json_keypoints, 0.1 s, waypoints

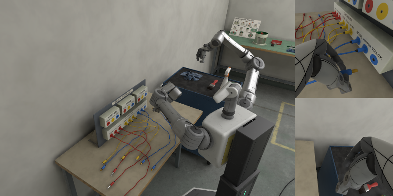R 596 -353 463, 5 16 -99, 96 -29 0, 9, tips 17 32 122, 18 69 124, 6 47 80, -10 43 72. L 693 6 83, 56 12 -82, 29 -96 5, 2, tips 18 -38 122, 19 -63 124, 7 -49 68, -11 -47 61. Base. Camera -469 951 1171, 67 -50 -54, -59 -80 1
{"right": {"points": [589.7, -373.1, 580.8, 581.8, -349.1, 462.5, 609.9, -357.7, 462.6], "thumb": [16.7, 32.4, 122.0], "index": [18.0, 69.4, 123.5], "middle": [6.4, 46.7, 80.3], "ring": [-10.5, 43.3, 71.7]}, "left": {"points": [625.4, -8.2, 181.8, 695.6, -4.1, 83.9, 689.4, 16.7, 82.8], "thumb": [17.6, -37.7, 121.9], "index": [19.0, -62.7, 123.6], "middle": [7.2, -48.5, 67.5], "ring": [-10.8, -46.5, 60.6]}, "base": [0.0, 0.0, 0.000]}

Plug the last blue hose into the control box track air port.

{"right": {"points": [589.2, -373.2, 580.7, 581.5, -349.3, 462.4, 609.4, -357.9, 462.5], "thumb": [16.4, 31.7, 122.1], "index": [17.6, 69.3, 123.1], "middle": [6.2, 46.7, 81.0], "ring": [-10.5, 43.3, 71.8]}, "left": {"points": [646.8, 11.8, 181.5, 716.7, 18.0, 83.6, 710.7, 37.1, 82.6], "thumb": [18.6, -43.7, 119.9], "index": [19.8, -56.8, 120.7], "middle": [7.2, -48.5, 67.9], "ring": [-10.8, -46.0, 60.5]}, "base": [0.1, -0.1, 0.000]}
